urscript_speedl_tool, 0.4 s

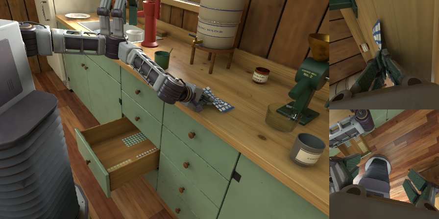R -97 142 568, 0 100 0, -13 0 -99, 112. L 213 460 813, 71 42 56, -33 91 -26, 3. Camera 1366, 4 54 84, 100 -8 0

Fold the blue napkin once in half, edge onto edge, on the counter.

speedl(in_tool([0.000, 0.000, 0.000, 0.00, 0.00, 0.00]), a=5) # right
rq_move(0) # right
speedl(in_tool([0.000, -0.001, 0.001, 0.00, 0.00, 0.00]), a=5) # left
rq_move(209) # left
